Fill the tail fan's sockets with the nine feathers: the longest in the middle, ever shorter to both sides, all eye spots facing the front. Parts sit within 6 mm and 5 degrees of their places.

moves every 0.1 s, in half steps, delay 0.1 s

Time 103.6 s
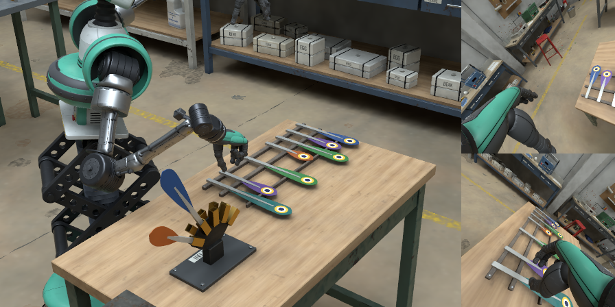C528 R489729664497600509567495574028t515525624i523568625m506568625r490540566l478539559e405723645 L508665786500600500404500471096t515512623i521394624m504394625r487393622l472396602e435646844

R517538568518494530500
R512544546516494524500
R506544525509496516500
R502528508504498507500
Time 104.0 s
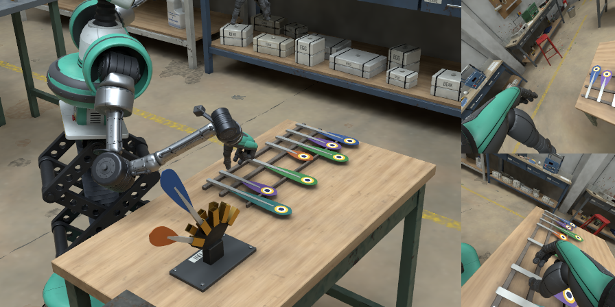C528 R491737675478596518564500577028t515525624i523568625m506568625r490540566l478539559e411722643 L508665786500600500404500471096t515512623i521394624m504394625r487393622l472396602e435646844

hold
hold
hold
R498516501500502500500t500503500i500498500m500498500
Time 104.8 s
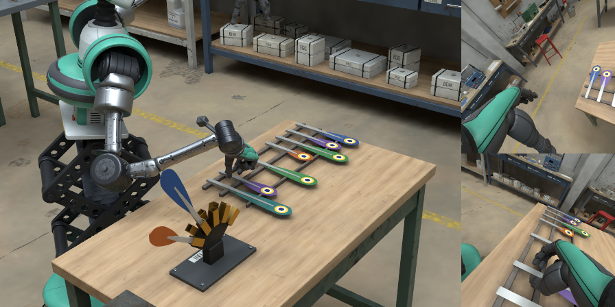C528 R491745676478596519565500576018t515530624i523564625m506564625r490540566l478539559e409724645 L508665786500600500404500471096t515512623i521394624m504394625r487393622l472396602e435646844

R500514500t500504500i500496500m500496500
Rt500504500i500496500m500496500
Rt500504500i500496500m500496500
Rt500504500i500496500m500496500
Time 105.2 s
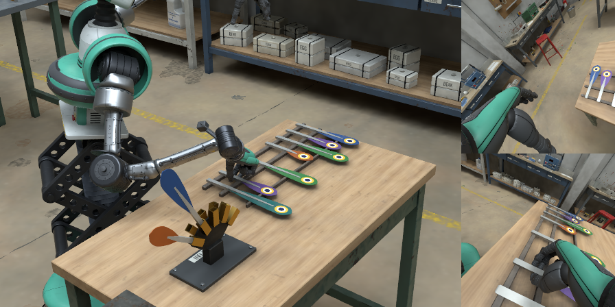C528 R491747676478596519565500576010t515534625i524559625m506560625r490540566l478539559e408724646 L508665786500600500404500471096t515512623i521394624m504394625r487393622l472396602e435646844

Rt500502500i500499500m500499500
Rt501509497i499497498m500497498r500501499
Rt502516494i499494497m500494497r500500497l501501498
Rt502520492i498491497m499492496
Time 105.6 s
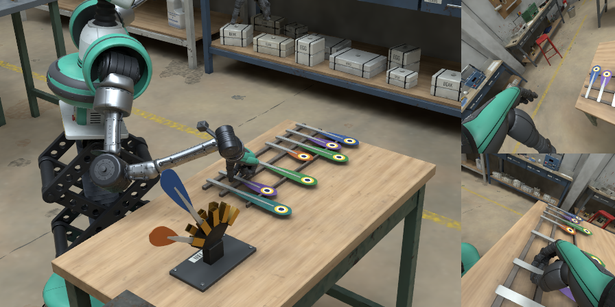C528 R491747676478596519565500576008t515536624i524559625m507559625r490540565l479539559e408724646 L508665786500600500404500471096t515512623i521394624m504394625r487393622l472396602e435646844

Rt502518493r500500497l501501497
Rt501515494r500500497
Rt501514495i499491497r500500497l500500498
Rr500500497l500500498
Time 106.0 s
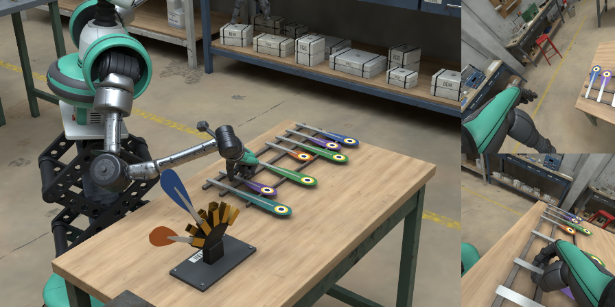C528 R491747676478596519565500576007t515537624i523559625m506559625r491540561l479540555e408724646 L508665786500600500404500471096t515512623i521394624m504394625r487393622l472396602e435646844

Rr500500497l500500498
hold
Rr500501498l501498500
hold
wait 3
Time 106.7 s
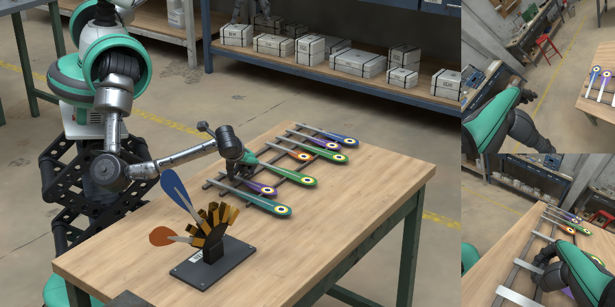C528 R491747676478596519565500576007t515537624i524558625m506559625r491541558l479538554e408724646 L508665786500600500404500471096t515512623i521394624m504394625r487393622l472396602e435646844

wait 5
R499478498496502493500
R499456496489502487500
R498440486485502478500
R498438473482504470500
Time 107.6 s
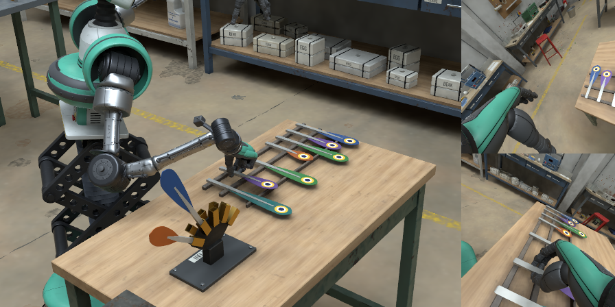C528 R491740674487598513566499575007t515537624i524558625m506559625r491541558l479538554e407723645 L508665786500600500404500471096t515512623i521394624m504394625r487393622l472396602e435646844

R498444459484508467500
R494456447485510467500
R491464438489510466500
R489468432491512465500
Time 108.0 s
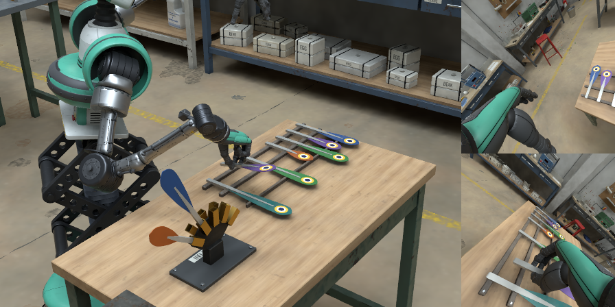C528 R491730663512599503569490571007t515537624i524558625m506559625r491541558l479538554e399725648 L508665786500600500404500471096t515512623i521394624m504394625r487393622l472396602e435646844

R486470427491512465500
R485472425491512465500
R482474424493512464500
R480474422493514464500
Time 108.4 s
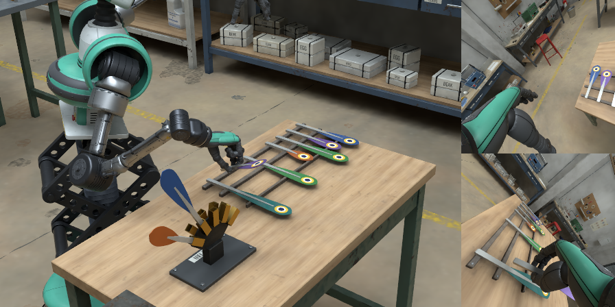C528 R489724647537593495571475566007t515537624i524558625m506559625r491541558l479538554e392729656 L508665786500600500404500471096t515512623i521394624m504394625r487393622l472396602e435646844

R478472423491514465500
R478470423491512465500
R476470422491512465500
R470470419489512466500
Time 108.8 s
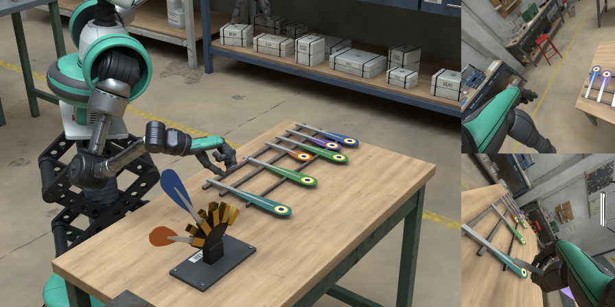C528 R485717631558580486569461561007t515537624i524558625m506559625r491541558l479538554e389733664 L508665786500600500404500471096t515512623i521394624m504394625r487393622l472396602e435646844

R466470418489512466500
R462470418489512466500
R457470415487514466500
R449472411487514466500
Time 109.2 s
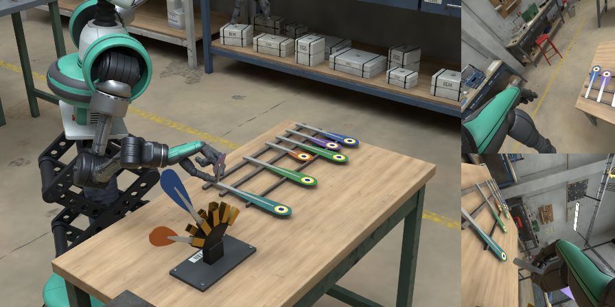C528 R478711613574562474563449559007t515536624i524558625m506559625r491541558l479538554e391735667 L508665786500600500404500471096t515512623i521394624m504394625r487393622l472396602e435646844

R443476411488512468500
R440480410489510470500
R436484411489510472500
R435486411492510473500
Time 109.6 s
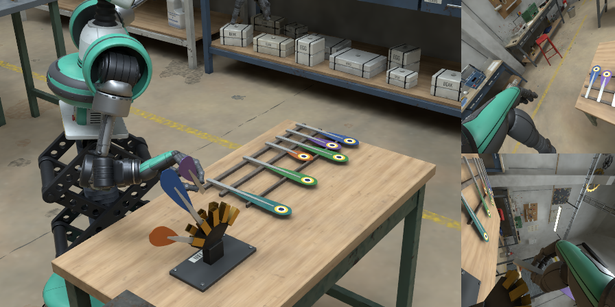C528 R466706594583542464555440558007t515536624i524558625m506559625r491541558l479538554e395735665 L508665786500600500404500471096t515512623i521394624m504394625r487393622l472396602e435646844

R436490411492508475500
R442496407491508478500
R459502402492508480500
R480504402493508483500
